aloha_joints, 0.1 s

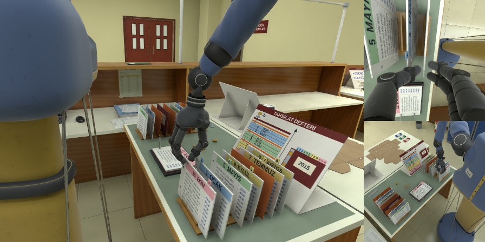R joints 59 123 -131 144 -29 -27 -22, 12 -489 969, -3 13 -99, -27 95 13, 14, tips 0 -19 176, 15 17 178, -15 17 178. Torso joints 922. Base. Camera -664 -379 1333, 94 -12 -33, -12 -99 3
[1.026, 2.150, -2.290, 2.508, -0.499, -0.464, -0.391, 0.09, 0.000, -0.019, 0.176, 0.015, 0.017, 0.178, -0.015, 0.017, 0.178, 0.922, 0.000, 0.000, 0.000]

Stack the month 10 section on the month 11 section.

[1.051, 2.144, -2.320, 2.497, -0.489, -0.473, -0.406, 0.04, 0.000, -0.015, 0.176, 0.015, 0.013, 0.178, -0.015, 0.012, 0.178, 0.923, 0.000, 0.000, 0.000]
